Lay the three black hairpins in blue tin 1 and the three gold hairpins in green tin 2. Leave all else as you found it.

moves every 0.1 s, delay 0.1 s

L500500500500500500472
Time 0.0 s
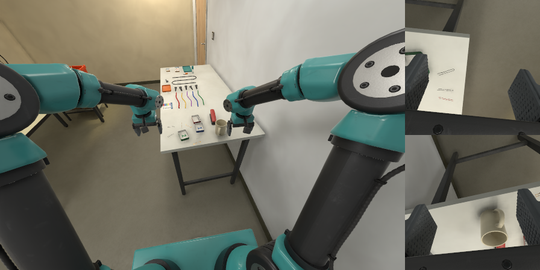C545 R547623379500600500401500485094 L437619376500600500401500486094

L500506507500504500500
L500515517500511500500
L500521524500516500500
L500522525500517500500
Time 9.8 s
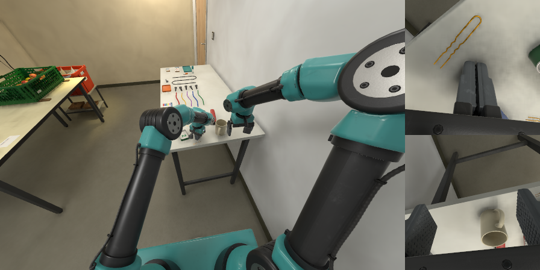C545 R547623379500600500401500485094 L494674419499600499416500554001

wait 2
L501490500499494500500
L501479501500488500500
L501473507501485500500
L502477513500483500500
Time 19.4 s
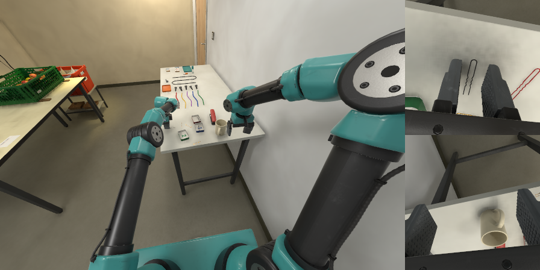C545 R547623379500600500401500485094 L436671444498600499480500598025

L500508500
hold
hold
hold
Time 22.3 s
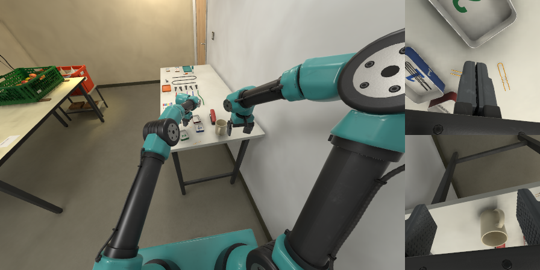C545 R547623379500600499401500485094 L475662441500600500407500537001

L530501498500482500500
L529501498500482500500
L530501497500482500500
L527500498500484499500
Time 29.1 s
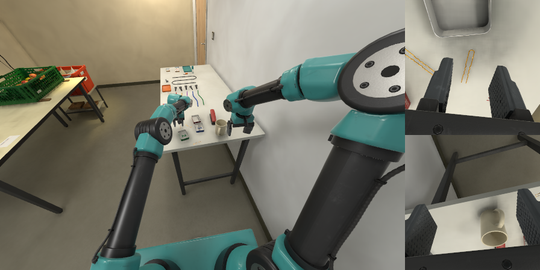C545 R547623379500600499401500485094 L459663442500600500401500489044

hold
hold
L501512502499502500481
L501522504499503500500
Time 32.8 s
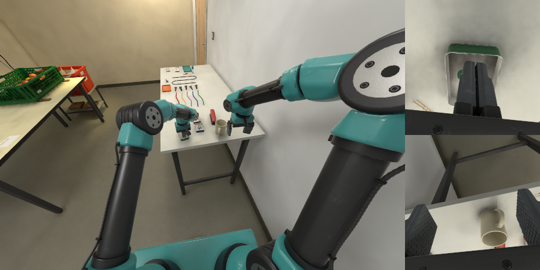C545 R547623379500600500401500485094 L470670420500600500404500471001

L500509500500500500511
hold
L500501500
hold
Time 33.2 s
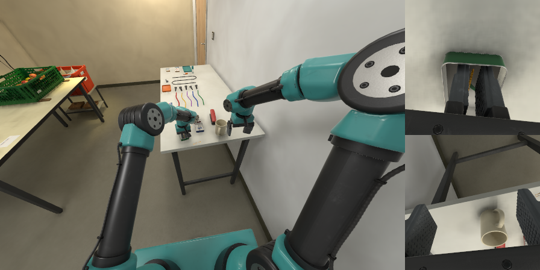C545 R547623379500600500401500485094 L470673420500600500404500471012

hold
hold
L500488500
L500478502500499500488
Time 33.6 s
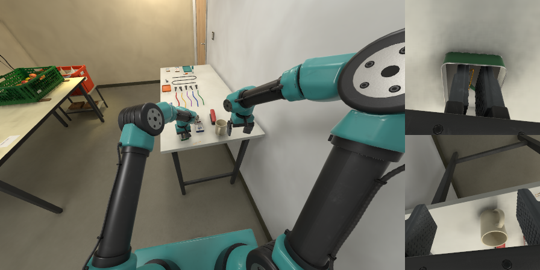C545 R547623379500600499401500485094 L470671420500600500404500471012

L503479510503494498500
L506488519505488496500
L508493524505485495500
L509498526505485495500
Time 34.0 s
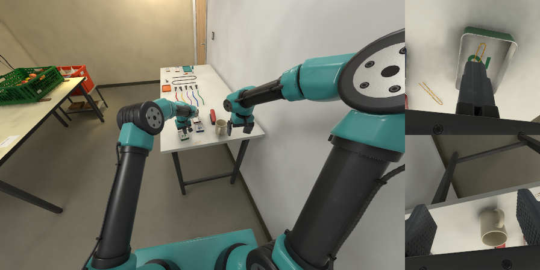C545 R547623379500600500401500485094 L472664427504600506410506458000

L509500528505485494500
L508500527505485494500
L509500527505485494500
L509500527505486494500
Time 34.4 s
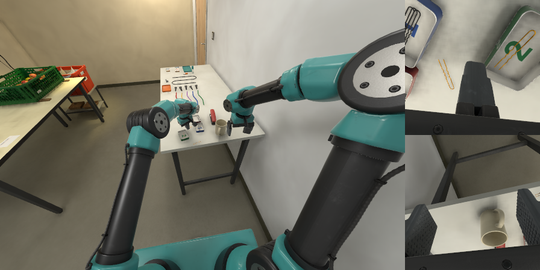C545 R547623379500600500401500485094 L476664439510598515422517439000

L509500527505486493500
L509500527505485492500
L508499526504486493500
L507500523503488493500
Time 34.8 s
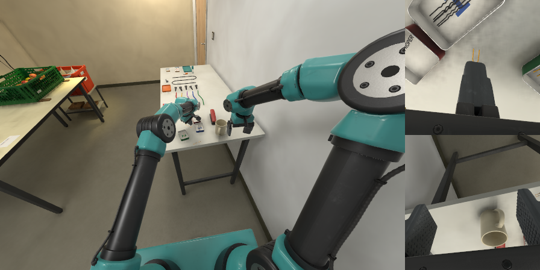C545 R547623379500600500401500485094 L480664451517596524440529426000

L505500514502493496500
hold
hold
hold
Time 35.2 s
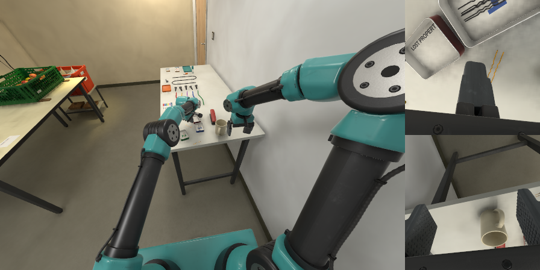C545 R547623379500600500401500485094 L481664454518595526446532422000

L494508503
L489516505
L491520504500499500500
L497517502
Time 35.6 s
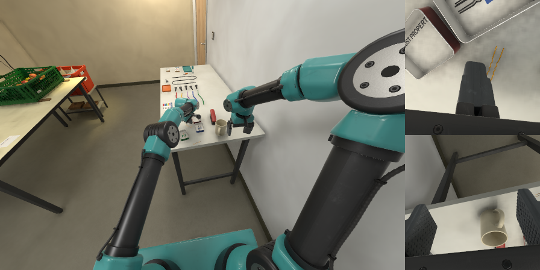C545 R547623379500600500401500485094 L478670456518595527446532422000

L499513500
L499508500
L500504500
hold
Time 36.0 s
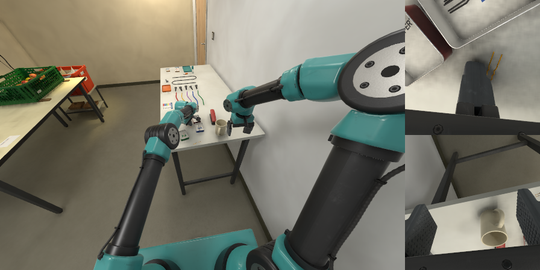C545 R547623379500600500401500485094 L478673456518595527446532422000

hold
L498502498
L496502495499500500500
L492502489498500501500
L489502486497500502500
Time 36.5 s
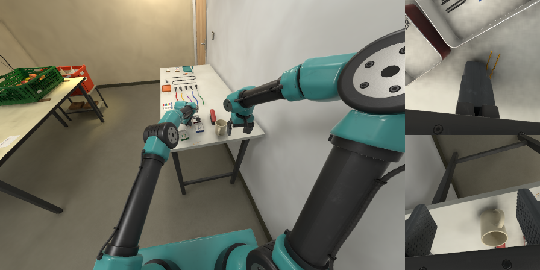C545 R547623379500600499401500485094 L477673454518595526446532422000

L487502484496500502500
L488502485496500502500
L490502488
L494502492
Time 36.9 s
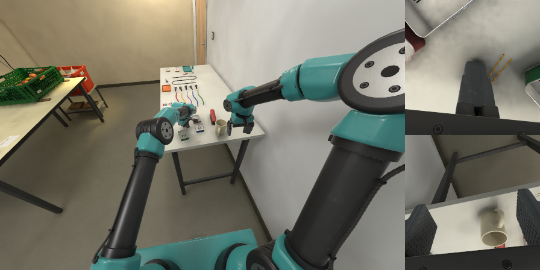C545 R547623379500600499401500485094 L472673448515596522445527421000

L496502496
L498502498
hold
hold
L499488500
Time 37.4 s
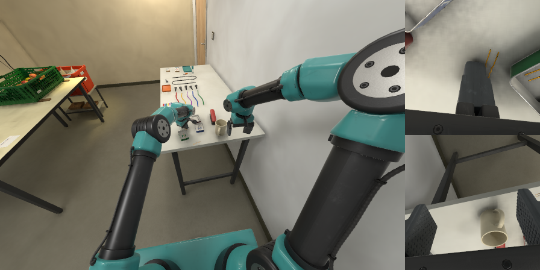C545 R547623379500600499401500485094 L471673447515596522445527421000

L499473499498500501540
L501462498495500504540
L504464495491501507540
R500500500 L509478488489501507500
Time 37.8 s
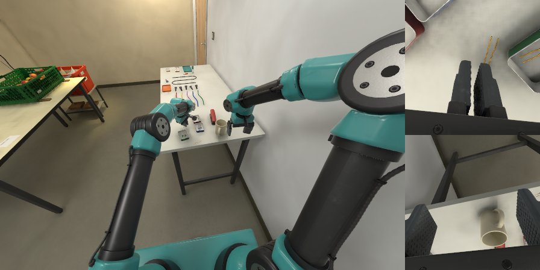C545 R547623379500600499401500485094 L471662446511598517444520420017

L512496482489501507500
L510510485491501507500
L505518492493500505500
L501514497496500503500
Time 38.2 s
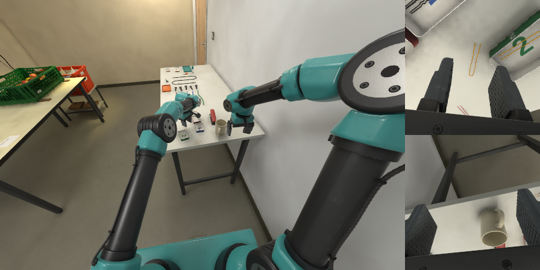C545 R547623379500600499401500485094 L475661440501600503442503419044

hold
hold
hold
L489502508500500500481
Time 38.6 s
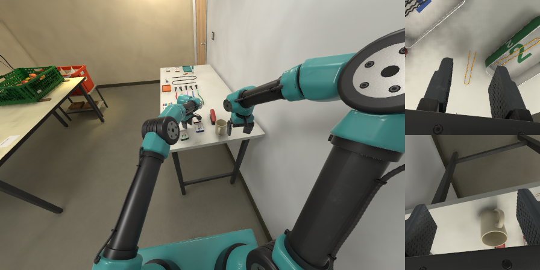C545 R547623379500600500401500485094 L475663440500600500442500419044

L477506516500499501500
L475513516
L482517513501499501500
L489520508
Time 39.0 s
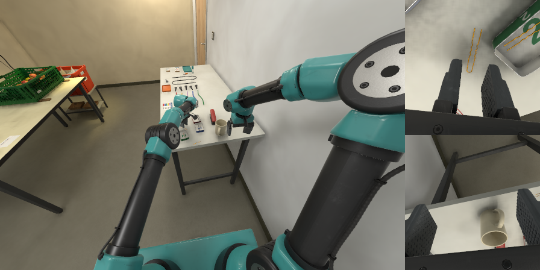C545 R547623379500600500401500485094 L466668446499600501443500418025

L496519503
L500514501
L501508500
L500504500
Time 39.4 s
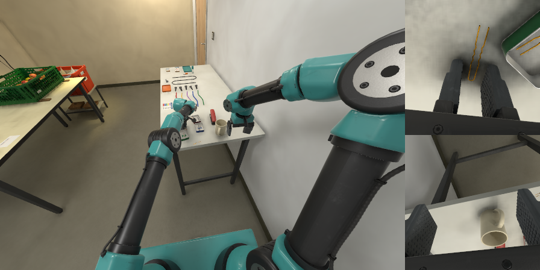C545 R547623379500600500401500485094 L465674447498600501443500418025

hold
L500502500500500500475
hold
hold
hold
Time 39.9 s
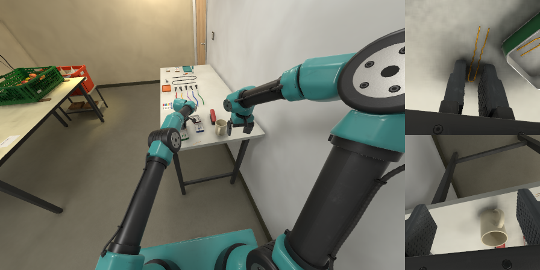C545 R547623379500600500401500485094 L465674447499600501443500418009

hold
L500503500
hold
hold
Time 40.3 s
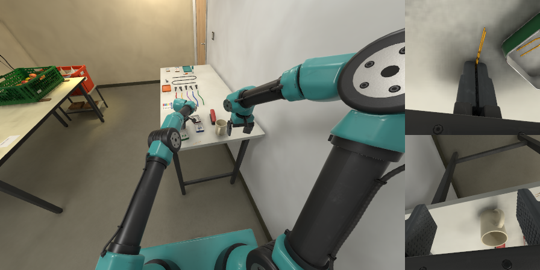C545 R547623379500600500401500485094 L465674446499600501443500418001

L500488499500505500500
L501475497500510500500
L502471490500513500500
L504478482499514500500
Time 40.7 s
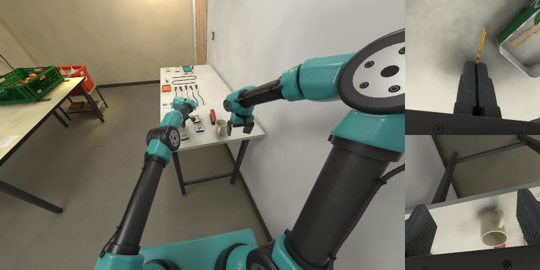C545 R547623379500600499401500485094 L465667445499600501435500424001

L505485474499515500500
L506494467499517499500
L506499465500516499500
L507501464500516500500
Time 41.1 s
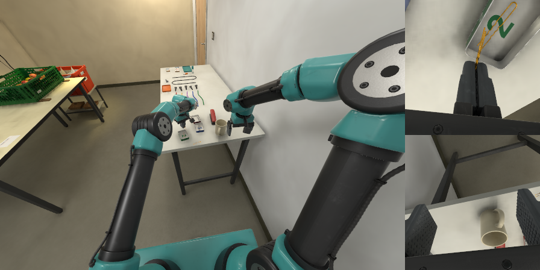C545 R547623379500600499401500485094 L467662433499600500419500442001

L507501467499515500500
L506501471499513499500
L504501482499508499500
hold
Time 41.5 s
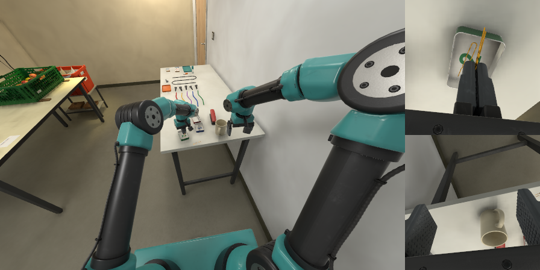C545 R547623379500600499401500485094 L470663420500600500409500459001

L500500499500501500500
hold
hold
L497503507
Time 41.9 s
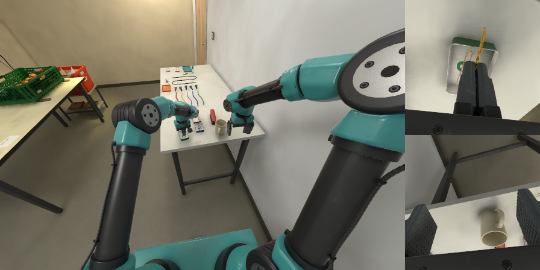C545 R547623379500600499401500485094 L470663419500600500408500461001

L494507516
L491511520
L491511520
L494512514
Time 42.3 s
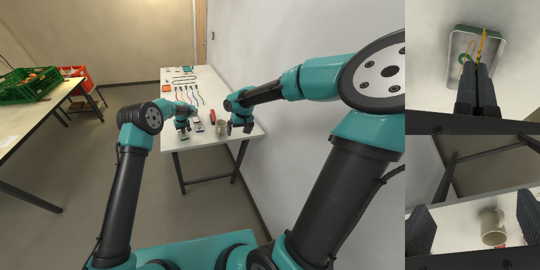C545 R547623379500600500401500485094 L467666426500600500408500461001

L498515506
L499514501
L500510500500500500511
L500505500
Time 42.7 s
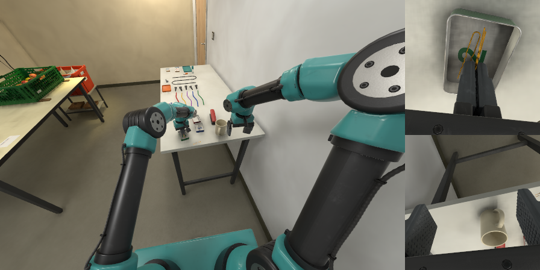C545 R547623379500600500401500485094 L466671428500600500408500461002

L500502500
hold
hold
hold
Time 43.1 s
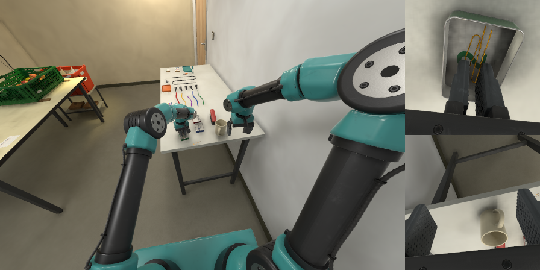C545 R547623379500600500401500485094 L466672428500600500408500461012

L500489500
L500479500500501500532
L502479498500507500500
L504487496500514500500
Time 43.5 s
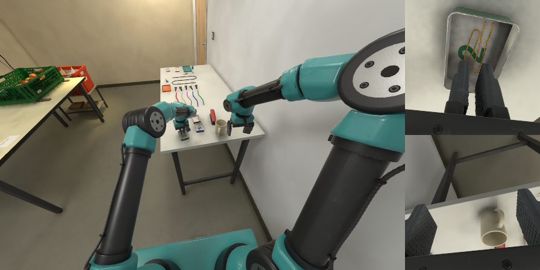C545 R547623379500600499401500485094 L466667428500600500407500463019

L506491493500518500500
L508494491500518500500
L509496490500518500500
L509498491500517500500
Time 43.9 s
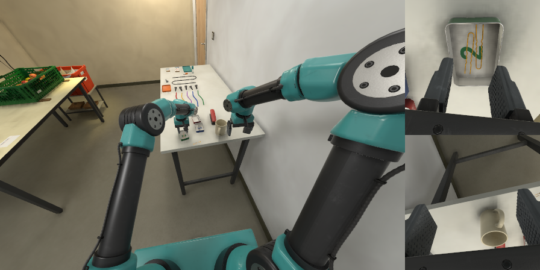C545 R547623379500600499401500485094 L469663425500600500401500488044

L509499490500517500500
L509500490500517500500
L509500490500518500500
L510500490500518500500
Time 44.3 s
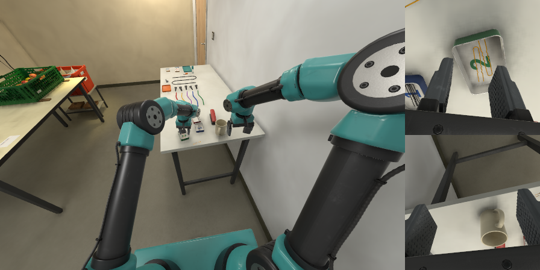C545 R547623379500600499401500485094 L473663421500600500401500514044

L509500490500517500500
L509501490500517500500
L509500490500517500500
L510500490500517500500
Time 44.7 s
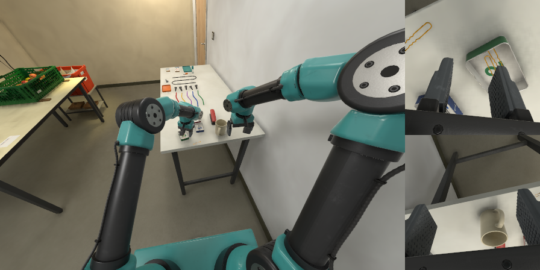C545 R547623379500600499401500485094 L477663416500600500408500540044

L509500490500518500500
L509500490499518500500
L509500489499517500500
L509501490500517500500
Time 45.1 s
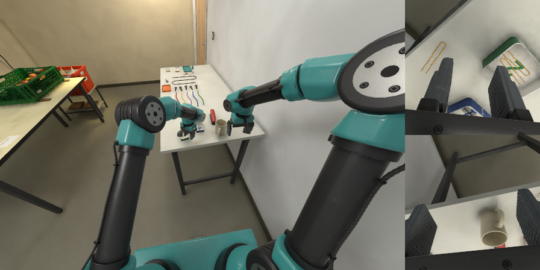C545 R547623379500600499401500485094 L481663412500600500422500563044

L510500490500518500500
L510500490500518500500
L509500490500517500500
L508500491500516500500
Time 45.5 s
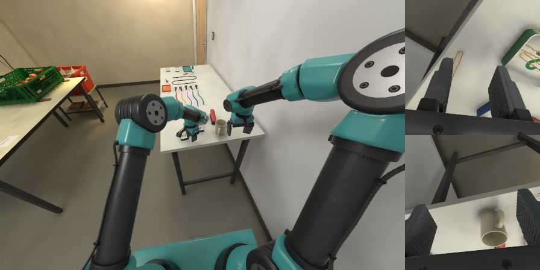C545 R547623379500600499401500485094 L486663407500600500442500581044

L505500494500510499500
hold
L500500500500500500500
hold
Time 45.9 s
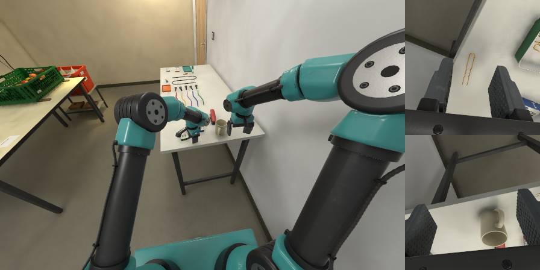C545 R547623379500600499401500485094 L487663405500600500452500588044

L500502500500500500481
L502511501499501501500
L504521502499502501500
L504523502500502501500
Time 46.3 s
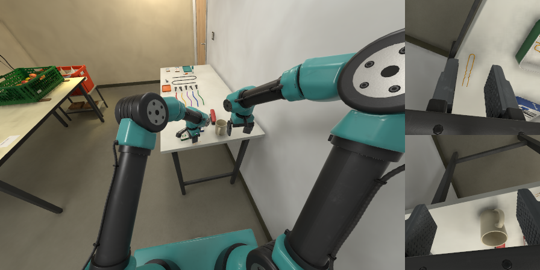C545 R547623379500600500401500485094 L488667406499600499453500588025

L502519501500501501500
L501513500
L500508500
hold
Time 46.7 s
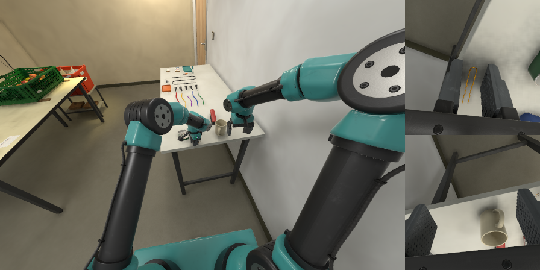C545 R547623379500600500401500485094 L489674406498600499454500589024

hold
L500503500500500500476
hold
hold
hold
